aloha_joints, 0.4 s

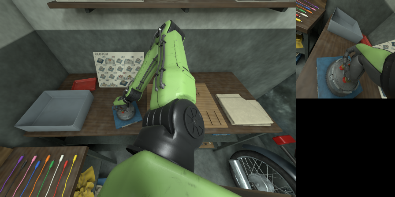R joints -52 109 130 -36 105, 381 -315 95, -1 0 -100, 100 9 0, 0, tips 11 37 107, 25 53 108, 7 45 70, -10 41 63. Torso joints 772. Base. Head -66 52. Camera 80 -68 670, 25 -56 -79, -91 -41 0
[-0.913, 1.906, 2.267, -0.636, 1.839, 0.00, 0.011, 0.037, 0.107, 0.025, 0.053, 0.108, 0.007, 0.045, 0.070, -0.010, 0.041, 0.063, 0.772, 0.000, 0.000, 0.000, -1.153, 0.909]

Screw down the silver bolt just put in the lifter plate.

[-0.913, 1.902, 2.264, -0.633, 1.836, 0.00, 0.018, 0.041, 0.104, 0.020, 0.049, 0.106, 0.007, 0.045, 0.069, -0.010, 0.041, 0.062, 0.772, 0.000, 0.000, 0.000, -1.152, 0.909]
